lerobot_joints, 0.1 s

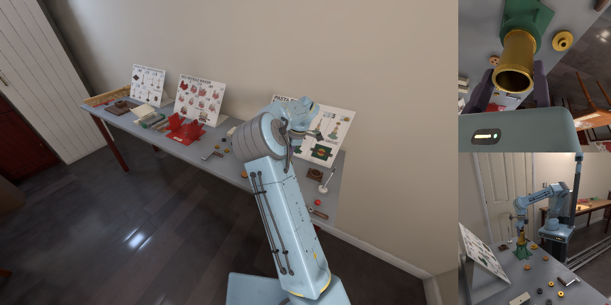R joints -39 46 -68 90 -110 -89 67, 594 0 176, 0 0 -100, -97 -24 0, 57. Torso joints 495. Base. Camera 24 195 641, 75 9 -65, 12 -99 0
{"j1.pos": -39.0, "j2.pos": 46.4, "j3.pos": -68.4, "j4.pos": 89.5, "j5.pos": -109.6, "j6.pos": -89.2, "j7.pos": 66.9, "grip.pos": 80, "t1.pos": 495.1, "forward.pos": 0.0, "left.pos": 0.0, "turn_left.pos": 0.0}

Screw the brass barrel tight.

{"j1.pos": -36.3, "j2.pos": 45.1, "j3.pos": -65.2, "j4.pos": 88.4, "j5.pos": -112.4, "j6.pos": -88.0, "j7.pos": 42.8, "grip.pos": 80, "t1.pos": 495.1, "forward.pos": -0.1, "left.pos": 0.0, "turn_left.pos": 0.0}
